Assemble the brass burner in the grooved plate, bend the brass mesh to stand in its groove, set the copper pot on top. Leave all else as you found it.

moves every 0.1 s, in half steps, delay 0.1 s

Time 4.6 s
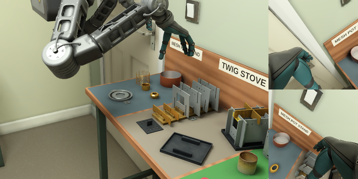C525 R539588522500600500588500548096t515488623i521606624m504606625r487607622e444579477 L508589624501600500412501452096t515512623i521394624m504394625r487393622e430600653

hold
R500498500
R500492500e500492500 L500502500e494496501
R500486500e500484500 Le488490502
R500480500e498478500 Le485484505
R500474500e500474500 Le481480506
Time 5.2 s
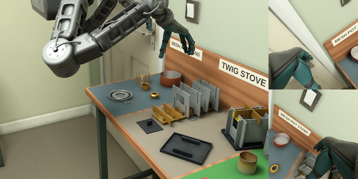C525 R539587522500600500588500548096t515488623i521606624m504606625r487607622e445578477 L508589624501600500412501452096t515512623i521394624m504394625r487393622e429599653

R500468500e500468500 Le477476507
R500464500e500464500 Le475472507
R500462500e500460500 L500502500e475468507
R500460500e500458500 Le473466508
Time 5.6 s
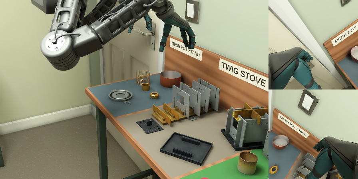C525 R539580522500600500588500548096t515488623i521606624m504606625r487607622e445571477 L508589624501600500412501452096t515512623i521394624m504394625r487393622e425594655

R500458500e500458500 Le475466507
R500460500e500460500 Le477466507
R500462500e498460500 L498500500e477466507
R500464500e498464500 Le480468504
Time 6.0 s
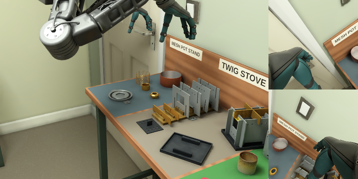C525 R539571522500600500588500548096t515488623i521606624m504606625r487607622e445562477 L508589624501600500412501452096t515512623i521394624m504394625r487393622e420587656

R500470500e500468500 L500500500e484472503
R500474500e500474500 Le488476502
R500480500e500480500 L500498500e491482504
R500486500e500488500 Le495488503
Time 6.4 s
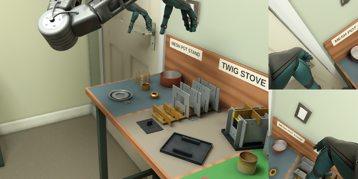C525 R539564522500600500588500548096t515488623i521606624m504606625r487607622e444555477 L508589624501600500412501452096t515512623i521394624m504394625r487393622e416581657

hold
hold
hold
B500497497
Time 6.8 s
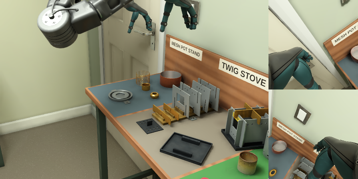C525 R539563522500600500588500548096t515488623i521606624m504606625r487607622e444554477 L508589624501600500412501452096t515512623i521394624m504394625r487393622e416579657

B500487486
B500471471
B501457457
B502447447
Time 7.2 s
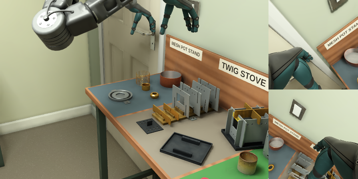C525 R539563509500600500590500543096t515488623i521606624m504606625r487607622e443554471 L514589612501600500410501457096t515512623i521394624m504394625r487393622e421579652

B504444443
B506446446
B507455454
B507468466
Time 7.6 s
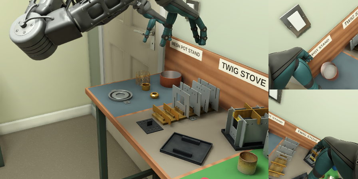C525 R537562469501600500596499528096t515488623i521606624m504606625r487607622e435554449 L529589576501600500404501472096t515512623i521394624m504394625r487393622e443579631

B504484482
hold
hold
hold
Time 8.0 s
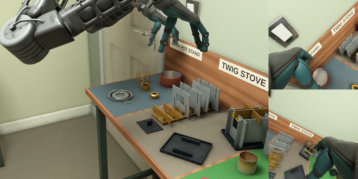C525 R535563459500600500597500523096t515488623i521606624m504606625r487607622e432554441 L532589566501600500403501477096t515512623i521394624m504394625r487393622e452579622

hold
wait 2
Lm500502500
Li498500500m500519499r500511501
Li496500500m500544485r500542494
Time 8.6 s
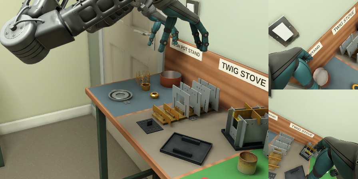C525 R536563460500600500597500524096t515488623i521606624m504606625r487607622e432554441 L532589566501600500403501477096t515512623i521394624m504394625r487393622e452579622

Li495500500m502555462r502563467
Lm502541456r503551448
Li498500500m502518469r503524456
Lr501504478
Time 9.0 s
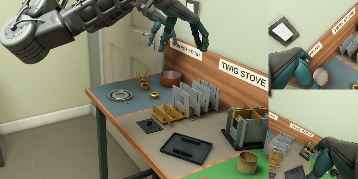C525 R536563459500600500597500524096t515488623i521606624m504606625r487607622e432554441 L532589566501600500403501477073t515512623i516395624m505452591r489456591e452579622

Lm500501493r500501493
Lt500499500i500501500r500499495
L493514499500504500500t500488501i500511501
L482536496500510500500t500486501i500512501
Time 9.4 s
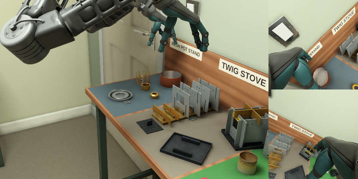C525 R536563459500600500597500524096t515488623i521606624m504606625r487607622e432554441 L532589566501600500403501477071t515512623i516395624m506456576r490460568e452579622

L472558494500518500500t500485501i500515501
L467568492500528500500i500503500
L462574492500536500500t500487500i500514500m500500498r500500499
L462574492500538500500t500495500i500505500m500500499r500501500
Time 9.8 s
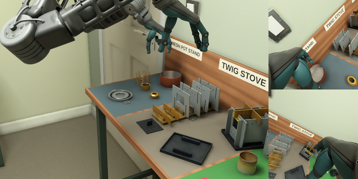C525 R536563459500600500597500524096t515488623i521606624m504606625r487607622e432554441 L527600565501600500401501490047t515496625i516410625m506457575r490459566e445580628

L462574492499538503500t500486499i500515500m500500499r500500499
L464574491499538503500t500502500i500498500m500500501r500500501e483490551
L467572492500530500500t500503500e485490541
L470564495500520500500
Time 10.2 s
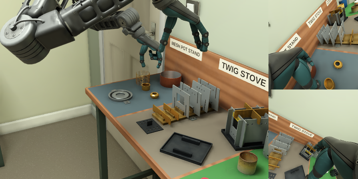C525 R536563459500600500597500524096t515488623i521606624m504606625r487607622e432554441 L519616563500600500402500518030t515485624i516422626m506457574r490460565e439579639

L477546494498512501500
L490520498
L498504501
hold
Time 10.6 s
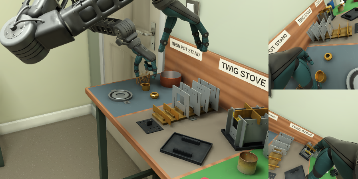C525 R536563459500600500597500524096t515488623i521606624m504606625r487607622e432553441 L515626562500600500404500528039t515490624i516415625m506457574r490460566e437578643

Lt500498500i500501500
L500514500t500495500i500505500
L503538501
L500552500t500496500i500505500
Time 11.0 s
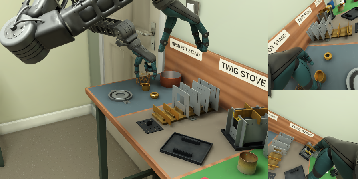C525 R536563459500600500597500524096t515488623i521606624m504606625r487607622e432553441 L515628562500600500404500528035t515488624i516418625m506457574r490460566e436578643

L500550500t500497500i500505500
L500534500t500497500i500505500
L501514502t500497500i500505500
Lt500496500i499505500
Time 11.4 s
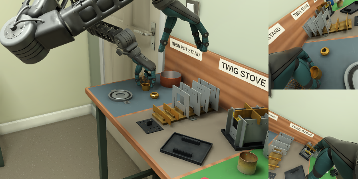C525 R536563459500600500597500524096t515488623i521606624m504606625r487607622e432553441 L515637562500600500404500528028t515484624i516424625m506457574r490460566e436578641

L500500500t500496500i499505500
Lt500496500i500505500
Lt500496500i500506500
Lt500495500i500506500
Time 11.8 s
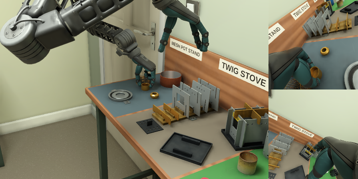C525 R536563459500600500597500524096t515488623i521606624m504606625r487607622e432553441 L515637562500600500404500528022t515480625i515429626m506457574r490460566e435578641

Lt500496499i500504499
Lt500491498i501509498m500500497r500500497
Lt501485497i502514496
Lm500500497r500500497
Lt501484497i502515496m500500497r500500497
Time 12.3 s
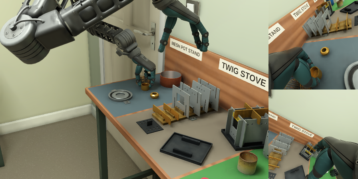C525 R536563459500600500597500524096t515488623i521606624m504606625r487607622e432553441 L515637562500600500404500528020t515479624i515431626m506456572r490459564e435578641

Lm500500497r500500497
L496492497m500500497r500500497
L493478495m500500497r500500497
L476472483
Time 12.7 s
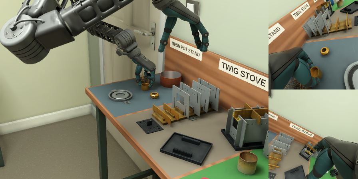C525 R536563459500600500597500524096t515488623i521606624m504606625r487607622e432553441 L515636562500600500404500528019t515478624i515431625m506456569r490459561e435578641

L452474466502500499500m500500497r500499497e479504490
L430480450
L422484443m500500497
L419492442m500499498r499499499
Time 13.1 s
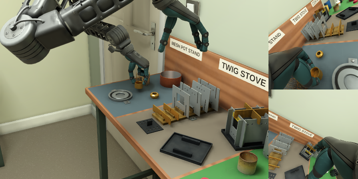C525 R536563459500600500597500524096t515488623i521606624m504606625r487607622e432553441 L506631556500600500404500528019t515478624i515431625m506456565r490459557e431579639

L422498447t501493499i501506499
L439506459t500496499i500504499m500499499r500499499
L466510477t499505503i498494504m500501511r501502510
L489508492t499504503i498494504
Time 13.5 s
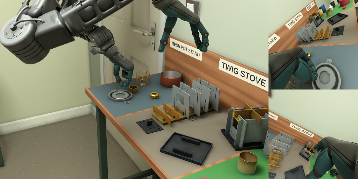C525 R536563459500600500597500524096t515488623i521606624m504606625r487607622e432553441 L490630545500600500404500528000t516462621i517447622m506456563r490458556e422580632

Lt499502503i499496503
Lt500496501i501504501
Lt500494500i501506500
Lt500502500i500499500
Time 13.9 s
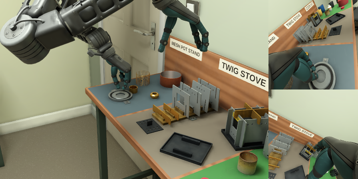C525 R536563459500600500597500524096t515488623i521606624m504606625r487607622e432553441 L489631544500600500404500528000t515464625i516442626m506457574r491460566e421580631

L500498500t500518500i499482499
L500496500t500529500i499471500
hold
hold
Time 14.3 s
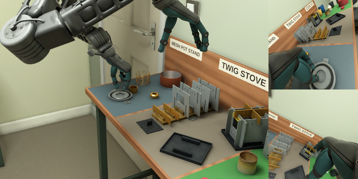C525 R536563459500600500597500524096t515488623i521606624m504606625r487607622e432553441 L489631544500600500404500528019t515477625i516429626m506457574r491460566e421580631

hold
hold
L513494513500508500500
L530488528500516500500
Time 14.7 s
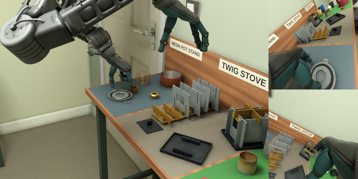C525 R536563459500600500597500524096t515488623i521606624m504606625r487607622e432553441 L489631544500600500404500528039t515491625i515416626m506457574r491460566e421580631

L542484539500522500500
L542484539500528500500
L540484540500526500500
L538484535498520501500
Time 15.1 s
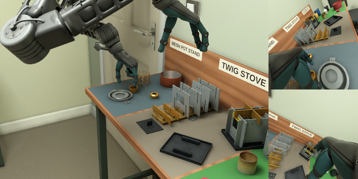C525 R536563459500600500597500524096t515488623i521606624m504606625r487607622e432553441 L496628550501600501410500543040t515491625i515416626m506457574r491460566e428579641

L522490521498512501500
L508496507
hold
hold
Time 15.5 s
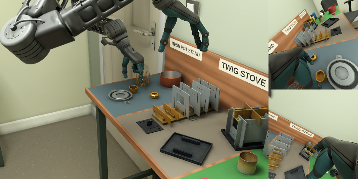C525 R536563459500600500597500524096t515488623i521606624m504606625r487607622e432553441 L501625555500600500414500552040t515491625i515416626m506457574r491460566e433577647

L502526499t500494500i500503500
L501550497501500502500
L499554498i500503500e502502495
L500544500t500496500i500504500e503500496
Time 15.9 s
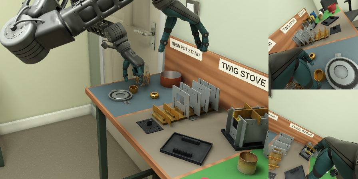C525 R536563459500600500597500524096t515488623i521606624m504606625r487607622e432553441 L501631555500600500414500552034t515487625i515418626m506457574r491460566e433577646

L499528503i500505500e499500498
Lt500497500i500505500e499502498
Lt500496500i500506500
Lt500496500i500506500
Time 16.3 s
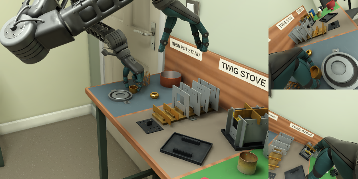C525 R536563459500600500597500524096t515488623i521606624m504606625r487607622e432553441 L501637555500600500414499552028t515483625i515423626m506457574r491460566e433577645

Lt500496500i500507500
Lt500496500i500507500
Lt500495500
Lt500496499i500505498
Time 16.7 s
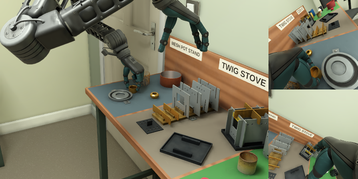C525 R536563459500600500597500524096t515488623i521606624m504606625r487607622e432554441 L501637555500600500414500552021t515480625i515429626m506457574r491460566e433577645

Lt501490498i501510497m500500498r500500498
Lt501485496i502515495m500500497r500500497
Li502515496m500500497
Lt501485496m500500497r500500497
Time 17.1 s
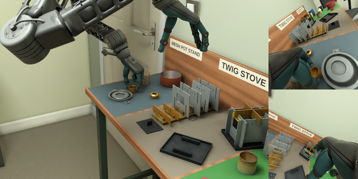C525 R536563459500600500597500524096t515488623i521606624m504606625r487607622e432554441 L501637555500600500414500552020t515479624i515431625m506457572r491460565e433577645

Lm500500497r500500497
Lt501485497m500500497
L500498500m500500497r500500497
L499486498500498500500
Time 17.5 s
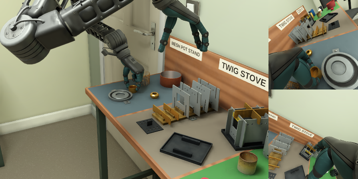C525 R536563459500600500597500524096t515488623i521606624m504606625r487607622e432554441 L501637555500600500414500552020t515479624i516431625m506457569r491460561e433577645

L497472495500494500500m500500497r500499497
L480466479500484500500
L459466463499476498500
L443478450501472497500m500499498r499499498
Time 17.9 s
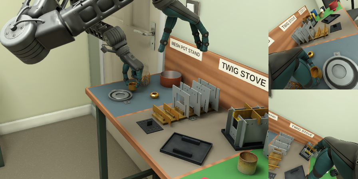C525 R536563460500600500597500524096t515488623i521606624m504606625r487607622e432554441 L500632554500600500412500547020t515479624i516431625m506457565r491459558e431578643

L443494448502472499500
L458510461500480500500e469506455
L476522479500490500500
L493518495
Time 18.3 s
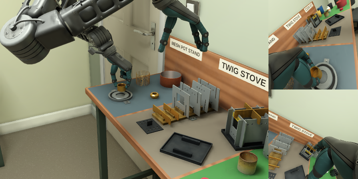C525 R535563459500600500597500524096t515488623i521606624m504606625r487607622e432554441 L488630543500600500404500529020t515479624i516431625m506456563r490458556e421580632

hold
hold
hold
L503500501
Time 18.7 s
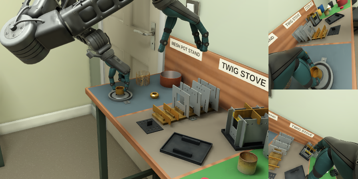C525 R536563459500600500597500524096t515488623i521606624m504606625r487607622e432554441 L488633543500600500404500528020t515479624i516431625m506456563r490458556e420580631

L503502501
L503506501
L503508501
L503508501
